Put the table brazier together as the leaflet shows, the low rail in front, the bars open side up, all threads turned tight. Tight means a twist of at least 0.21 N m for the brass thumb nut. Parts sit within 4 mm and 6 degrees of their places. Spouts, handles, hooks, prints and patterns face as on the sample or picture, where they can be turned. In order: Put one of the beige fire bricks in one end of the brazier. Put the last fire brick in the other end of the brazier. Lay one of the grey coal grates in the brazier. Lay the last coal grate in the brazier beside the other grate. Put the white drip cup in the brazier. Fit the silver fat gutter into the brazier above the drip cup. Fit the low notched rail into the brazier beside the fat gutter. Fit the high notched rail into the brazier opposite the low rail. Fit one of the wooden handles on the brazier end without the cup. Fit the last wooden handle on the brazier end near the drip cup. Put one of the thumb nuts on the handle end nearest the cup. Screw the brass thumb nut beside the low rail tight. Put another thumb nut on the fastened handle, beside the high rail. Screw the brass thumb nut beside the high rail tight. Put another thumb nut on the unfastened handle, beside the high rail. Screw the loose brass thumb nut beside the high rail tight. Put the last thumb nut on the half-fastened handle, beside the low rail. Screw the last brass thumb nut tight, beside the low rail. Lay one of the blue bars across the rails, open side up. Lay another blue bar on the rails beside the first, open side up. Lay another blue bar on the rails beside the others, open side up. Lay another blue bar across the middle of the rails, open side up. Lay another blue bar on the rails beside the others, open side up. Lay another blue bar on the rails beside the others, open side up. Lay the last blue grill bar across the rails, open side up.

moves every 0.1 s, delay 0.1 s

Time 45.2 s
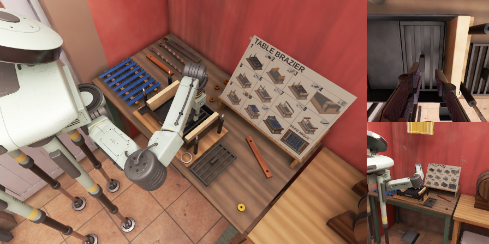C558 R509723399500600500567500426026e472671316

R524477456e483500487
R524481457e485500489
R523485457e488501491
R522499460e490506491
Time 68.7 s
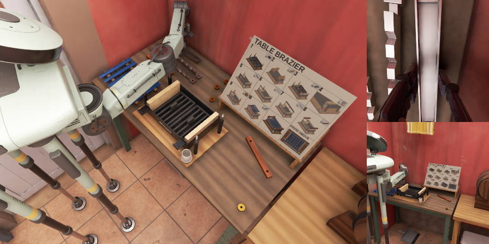C558 R499751532500600500570500571033e481689444

R499466495500503500500
R499460488500508500500
R498462480500513500500e514476476
R497468473500517500500e518475470
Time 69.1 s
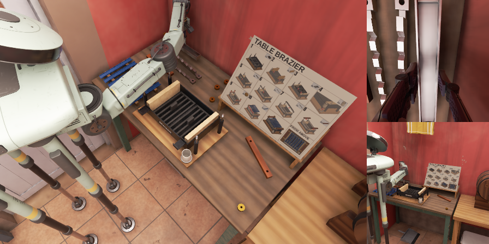C558 R498742531500600500572500569033e482683441

R496473469500519501500e518477468
R495474468500521501500e516478468
R495473467499521501500
R495472467499521501500
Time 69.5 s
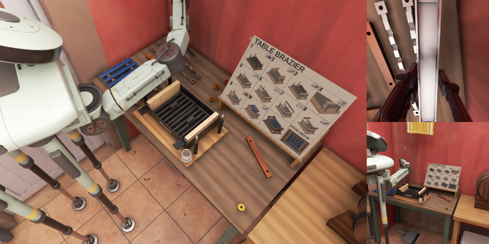C558 R497728518500600501589499546033e489674428

R496472467499521500500
R496472468500521500500
R495473468500521501500e507486470
R495474468499521501500e506489471
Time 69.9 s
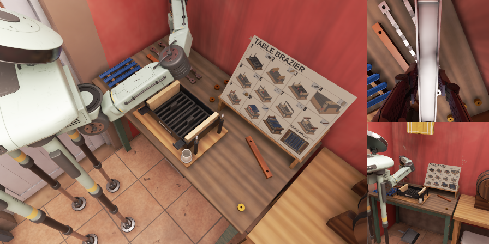C558 R495717505501600500598499518033e493665415

R496479467499521501500e506490471
R496484468499520501500e507496471
R496492468500520501500e509503471
R496497468500521500500e507502470
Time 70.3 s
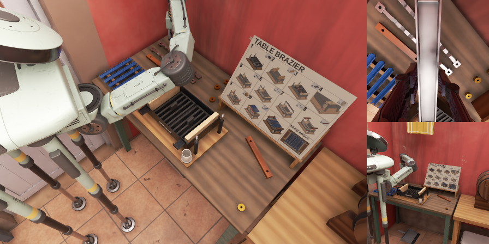C558 R493708492500600500599500490033e496661403

R496500468499521500500e504497469
R495500468499520501500
R495500468499521501500e505504471
R496500468500521501500e505507470
